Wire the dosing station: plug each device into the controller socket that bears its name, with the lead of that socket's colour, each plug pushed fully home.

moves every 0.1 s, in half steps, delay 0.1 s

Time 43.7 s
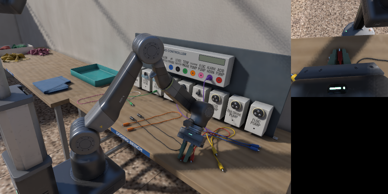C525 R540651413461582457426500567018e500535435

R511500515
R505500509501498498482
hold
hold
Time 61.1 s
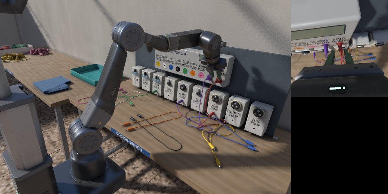C525 R590583490539585537568501427030e481525439

R390470508506538502500
R381496519503544503500
R381518523501544507500
R386538532498542510500
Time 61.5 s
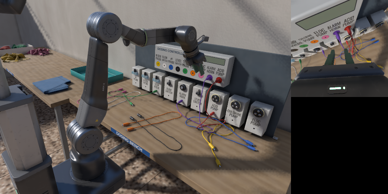C525 R566579493546585527544505410030e461517434

R390546538496540509500
R397550548496542509500
R401550554495544511500
R406554558496544509500
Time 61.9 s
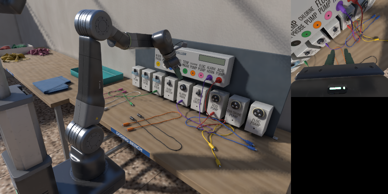C525 R543589502546588510514504401030e452516434

R407554560495546507500
R407554560496546505500
R407556560497544503500
R410558559497544501500
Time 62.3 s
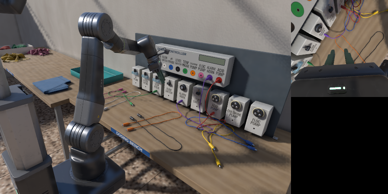C525 R520602517542590490476500403030e450520450

R411558560497544501500
R411558562498544499500
R411560560496544498500
R411562560497544497500
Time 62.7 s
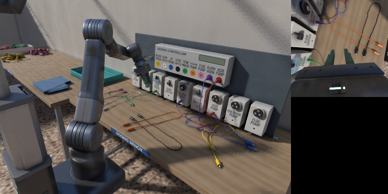C525 R503614530538589476449498414030e449525463

R412564558497544497500
R413564556498544495500
R416564555498544495500
R426560547498542495500
